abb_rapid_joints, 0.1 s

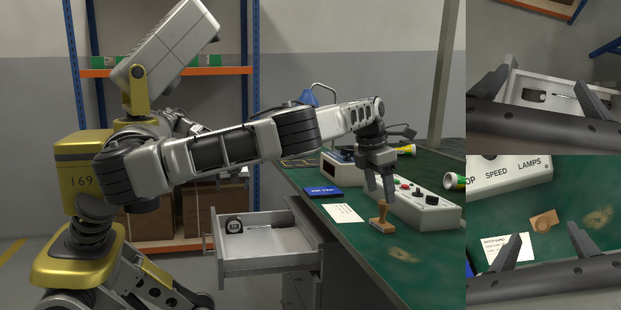R joints 103 9 -102 52 -84 80 -137, 619 -70 851, 25 0 -97, 0 -100 0, 71. L joints 67 86 -92 119 48 -91 131, 315 498 683, 0 58 -82, 100 0 0, 101. Torso joints 226. Camera 173 -794 1150, 11 96 -25, 99 -12 -2
T_ROB_R: MoveAbsJ [103.2,8.8,-101.7,52.1,-83.8,79.8,-137.1], vmax, fine, tool0;
T_ROB_R: g_MoveTo 71.0;
T_ROB_L: MoveAbsJ [66.6,85.9,-92.1,118.9,47.5,-91.0,131.2], vmax, fine, tool0;
T_ROB_L: g_MoveTo 101.4;
Set_torso [226.2];

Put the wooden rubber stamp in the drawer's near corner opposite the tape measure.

T_ROB_R: MoveAbsJ [100.5,8.1,-102.5,50.6,-85.1,77.2,-137.6], vmax, fine, tool0;
